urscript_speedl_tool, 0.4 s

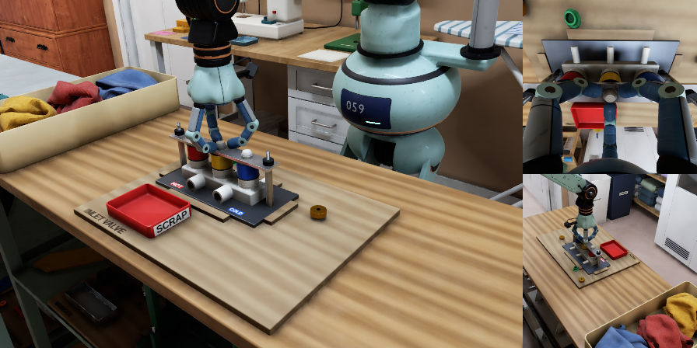R -85 337 748, 0 100 1, 34 1 -94, 24, tips 0 -20 133, 17 10 132, -17 10 132. Base. Camera 436, -2 46 89, 100 4 0

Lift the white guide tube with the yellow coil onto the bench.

speedl(in_tool([0.000, 0.000, 0.000, 0.00, 0.00, 0.00]), a=5)
rq_move(236)
set_thumb([0.000, 0.014, 0.001])
set_index([-0.018, -0.011, 0.000])
set_middle([0.011, -0.005, 0.000])
set_base([0.000, 0.000, 0.000])
